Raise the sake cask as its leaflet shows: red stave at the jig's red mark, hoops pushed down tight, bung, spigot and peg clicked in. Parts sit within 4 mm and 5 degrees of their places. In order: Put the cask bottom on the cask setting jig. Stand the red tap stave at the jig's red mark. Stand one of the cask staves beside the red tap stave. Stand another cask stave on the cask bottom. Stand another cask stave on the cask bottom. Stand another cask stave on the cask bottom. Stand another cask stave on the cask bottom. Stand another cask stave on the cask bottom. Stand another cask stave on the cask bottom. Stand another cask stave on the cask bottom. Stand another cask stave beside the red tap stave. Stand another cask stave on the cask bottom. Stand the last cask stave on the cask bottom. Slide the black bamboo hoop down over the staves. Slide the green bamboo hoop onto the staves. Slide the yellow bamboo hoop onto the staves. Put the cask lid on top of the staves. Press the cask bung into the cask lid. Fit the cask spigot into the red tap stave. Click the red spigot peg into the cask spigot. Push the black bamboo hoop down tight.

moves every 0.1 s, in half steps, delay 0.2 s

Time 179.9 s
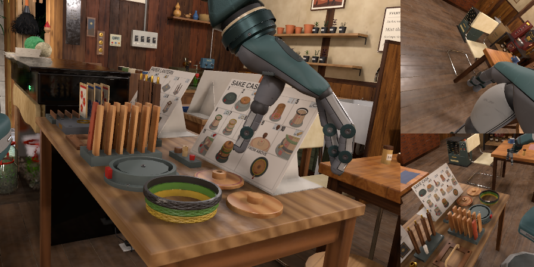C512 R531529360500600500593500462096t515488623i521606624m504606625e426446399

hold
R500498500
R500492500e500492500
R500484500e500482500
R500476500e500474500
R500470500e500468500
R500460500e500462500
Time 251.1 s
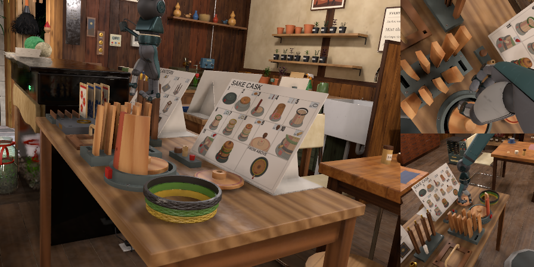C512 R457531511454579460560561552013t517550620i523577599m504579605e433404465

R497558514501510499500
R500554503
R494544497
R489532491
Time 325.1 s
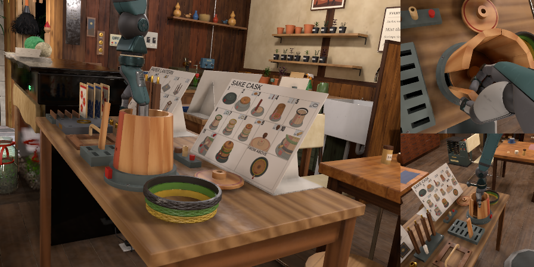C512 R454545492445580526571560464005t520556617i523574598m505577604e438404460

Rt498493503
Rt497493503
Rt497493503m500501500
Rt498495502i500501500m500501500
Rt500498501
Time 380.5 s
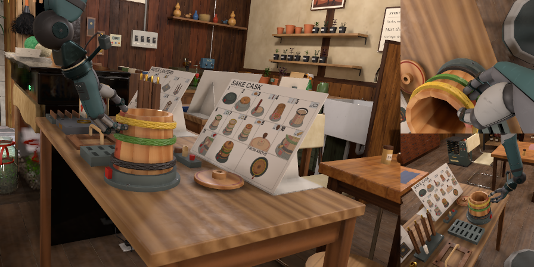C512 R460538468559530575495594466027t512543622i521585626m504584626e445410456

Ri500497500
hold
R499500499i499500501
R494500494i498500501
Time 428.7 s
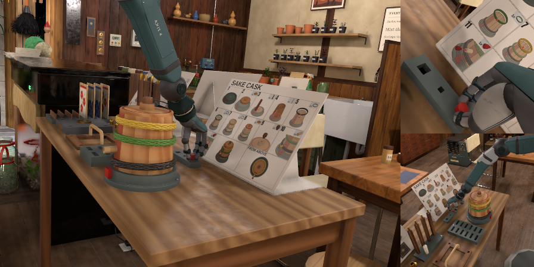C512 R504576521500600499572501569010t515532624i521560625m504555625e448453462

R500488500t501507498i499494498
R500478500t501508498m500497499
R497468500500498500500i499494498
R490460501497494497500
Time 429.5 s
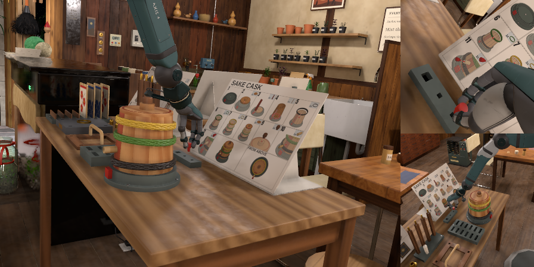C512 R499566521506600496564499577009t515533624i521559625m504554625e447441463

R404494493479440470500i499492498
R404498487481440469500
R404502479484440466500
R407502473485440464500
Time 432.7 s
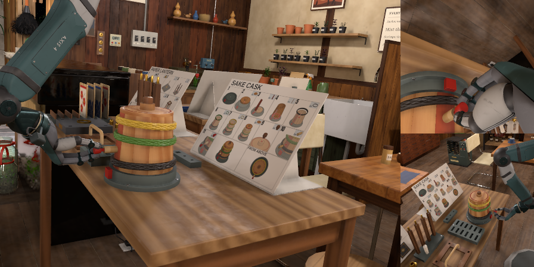C512 R444563466586505551470585544008t514534624i522559626m504554625e437460469

R503500503t503512497i498490496m500498499
R508500506501502501500t504519493i498485493m501495498
R514500512504504501500t504523491i498483492m501494497
R517500512507506502500t504524491i499482492
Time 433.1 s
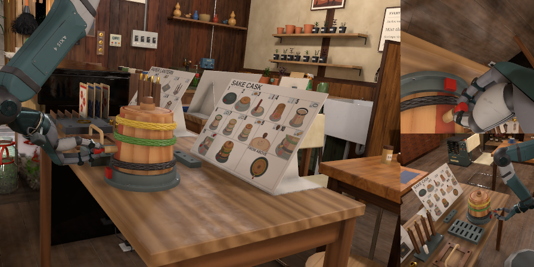C512 R444563466586505550470585544007t515534624i521558625m504553625e437460469

R517500512m500495498
R515500513504502501500
hold
R507502507
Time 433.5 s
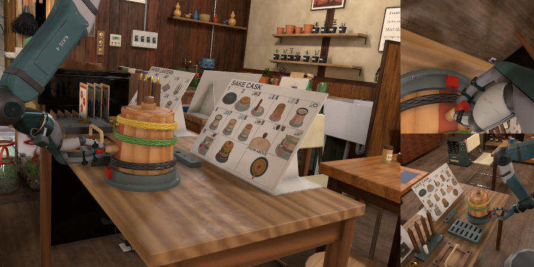C512 R447563467588504548470583547004t515535624i523557625m504551624e438460469

R506502506
Rm500498500
hold
R506500506
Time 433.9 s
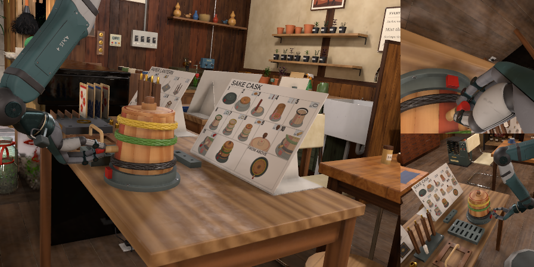C512 R447563467588504548470582548004t515535624i523556624m504551624e438460469

hold
Rt504518494i497488496
Rt501506499i499496499m500499500
Rt500499500i500501500m500501500
Rt500497500i501503500m500504500
Rt500496499i501505499m500506500
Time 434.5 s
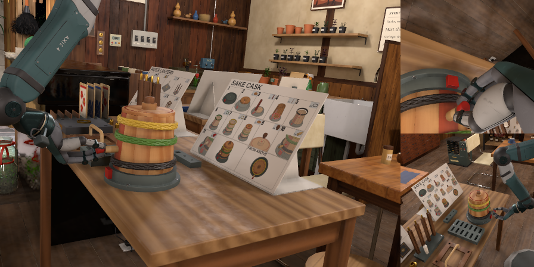C512 R447563467588504548470582548006t515533624i523557625m504551624e438460469

Rt500488499i500515500m500517501
Ri499511500m500520502
Rt500494501i498507501m500522503
Rm500508502
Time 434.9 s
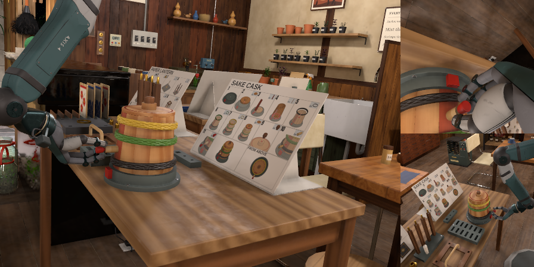C512 R447563468588504548470582548023t515526624i523567625m504560623e438459469

R499500499m500501501
hold
Rm500498500
R499500499
R492500491499498499500
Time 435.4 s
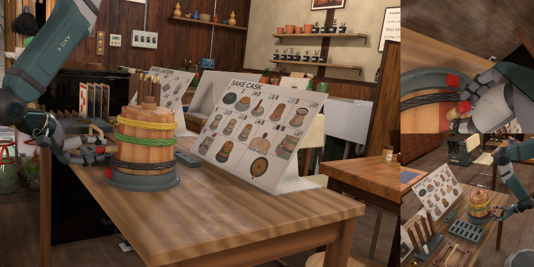C512 R447563468588504548470582548034t515522625i522570626m504572625e438459469

R482500484494496497500
R476500481493494496500
R473500481493492496500
R475500483494492497500
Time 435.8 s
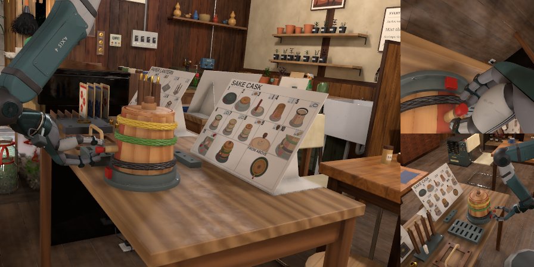C512 R445563466587504550470584546034t515522625i522570626m504571625e437461469

R479500484496494496500
R489500489
hold
R500500500
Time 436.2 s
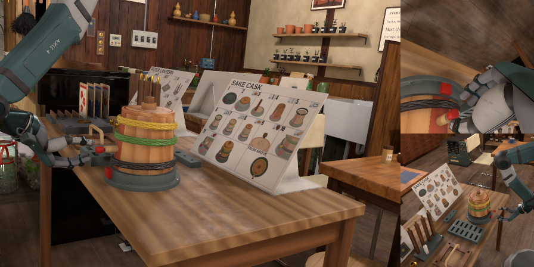C512 R439563462584504554470586540034t515522625i522570625m504571625e435464470

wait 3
Rt500506500i500495500m500495500
hold
Rt500506500i500494500m500495500
Rt500506500i500494500m500495500
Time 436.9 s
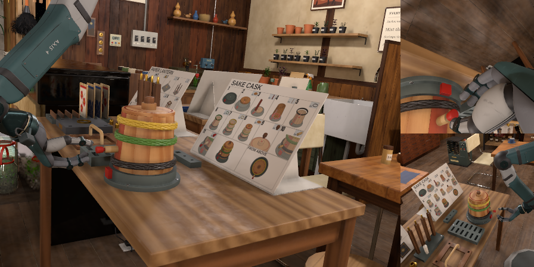C512 R439563462584504554470586541029t515525625i522568626m504569625e435464470

Rt500505500i500494500m500495500
Rt500506500i500494500m500495500
Rt500506500i500494500m500495500
Rt500506500i500494500m500495500
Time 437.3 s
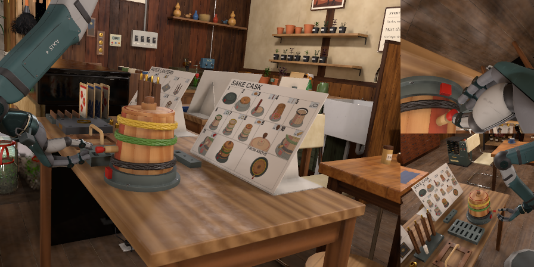C512 R439563462584504554470586541014t515532625i522560626m504562625e435464470

Rt500506500i499494500m500494500
Rt500506500i499494500m500494500
Rt500506500m500494500
Rt500506498i500495498m500498499
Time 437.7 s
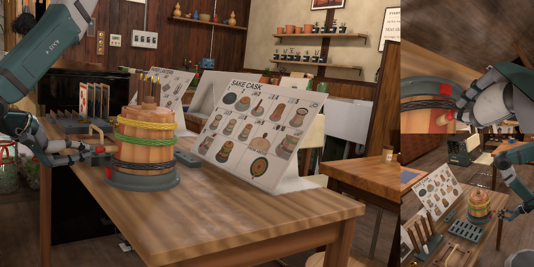C512 R439563462584504554470586541002t515539625i521554626m504556626e435464470

Rt502518493i499487495m500495497
Rt502519492i499487494m500495497
Rt502515494i499489495
Rt502506498i499495498m501499500
Rt501502499i500498499m501501501
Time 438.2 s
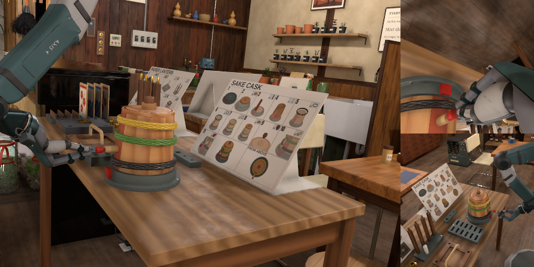C512 R439563462584504554470586541000t514544624i521551626m504551624e435464470

hold
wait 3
R508500506499500499500
R515500510496500499500
R517500512496500499500
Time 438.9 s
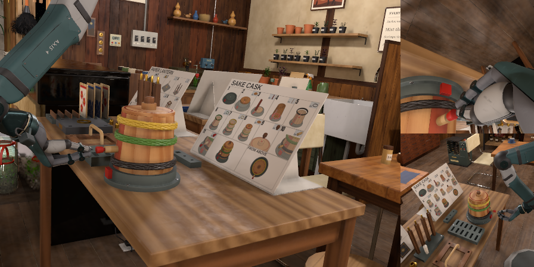C512 R440563462584504554470586540000t514543624i522552626m505552625e435464470

R515500510496500499500
R514500509
R517500512499500499500t502518492i498487495m500495497
R515500513t504532483i497478489m500490495
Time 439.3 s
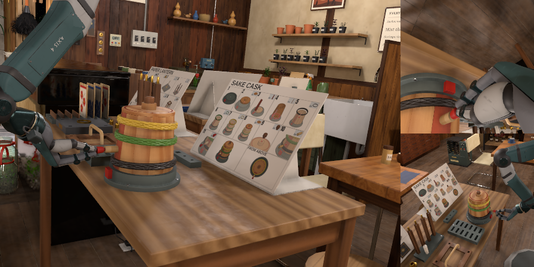C512 R442563464584504554471588538000t514543624i522552626m505552625e437462469

R511500511t506540475i497472484m501487493
R500502506503500500500t506536479i497474486m501489494
R487500498506500503500t507530484i497477488m502492496
R476500490507500504500t506522489i498482491m503494497
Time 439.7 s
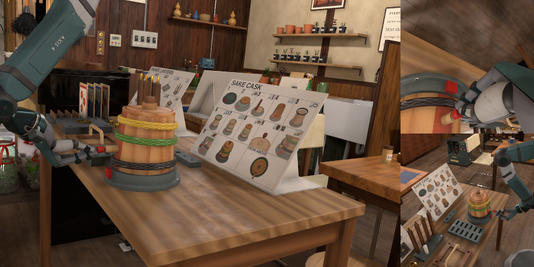C512 R443563464584504554472588537000t512549621i521549625m502549623e437461469

R472500483506500503500t505516493i498488494m502496498
R483500488504500501500m501495497
R494500497t504517492m501494497
Rt503518490m501493496
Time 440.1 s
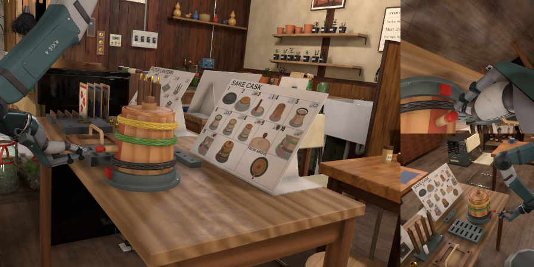C512 R439563462584504554470586542000t515552622i525545624m504551624e434465470

Rt504520489i495489494m501492496
Rt503516492i495491496m501493497
Rt502509495i497494497m500496498
Rt502502498i501496499m500497499
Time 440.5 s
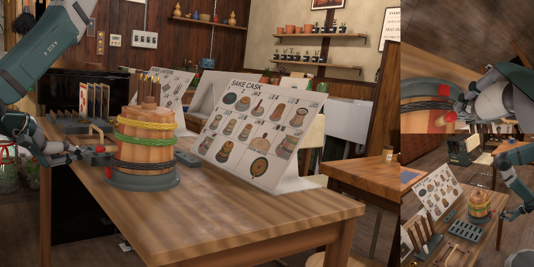C512 R438563462584504554470586542000t514553621i522546624m504551624e434465470

Rt501495501i503501501m500500501
Rt500494501i501503501
Rt502497500i501504501m500502501
Rt520503497i504529505m498515506
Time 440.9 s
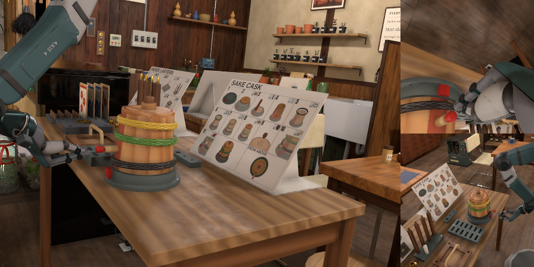C512 R438563462584504554470586542000t514551621i523547625m503551625e434465470

Rt538518486i507557500m496549508
Rt545530472i508581483m496579495
Rt529541461i505571469m501578477
Rt506537464i501544472m504554470
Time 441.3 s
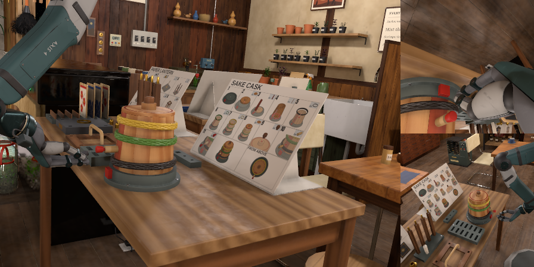C512 R438563462584504554470586542010t540559615i529585629m500583634e434465470

Rt497525475i497520482m504526478
Rt496512488i496503497m502507493
Rt499497504i492483514m501483513
Rt497481513i489450526m500433520
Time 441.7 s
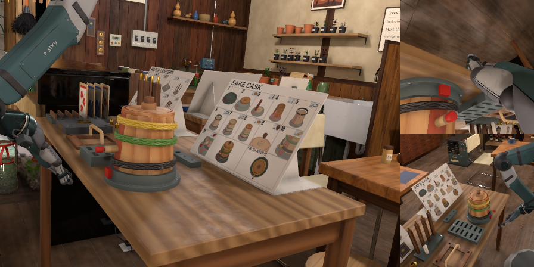C512 R438563462584504554470586542028t557602572i529639602m503651605e434465470

Rt487466515i491426521m502403489
Rt474456505i496430507m502419458
Rt470460497i500457498m503459451
Rt479474497i499482496
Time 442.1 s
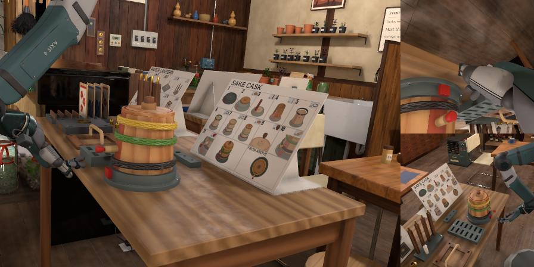C512 R438563462584504554470586542000t548579587i518579629m504565615e434465470

Rt489487496i500494498
Rt496497497i500498500m500500497
R500498500496500501500t498498497i500497499m500500498
R501496501489498505500i500498499m500500499
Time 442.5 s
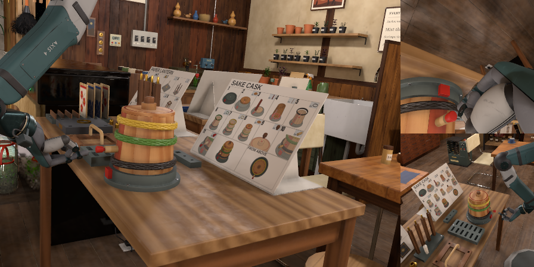C512 R438563462584504554470586542000t523546583i517550625m506543576e434465470

R503496503483498508500
R504494504480498508500t499500499i500502501
R506492503479496510500i500502501
R504492501477496511500
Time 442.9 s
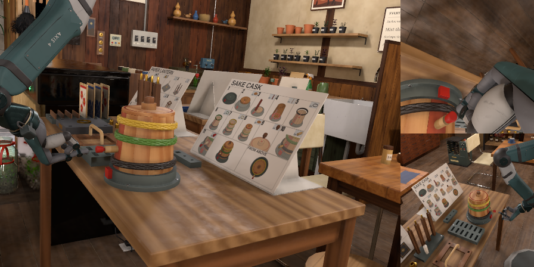C512 R439563462583512554465588533000t522544581i518546624m506544574e435460471

R503494503477496511500
R504494504477496511500
R507492504479498512500
R506492503479498512500
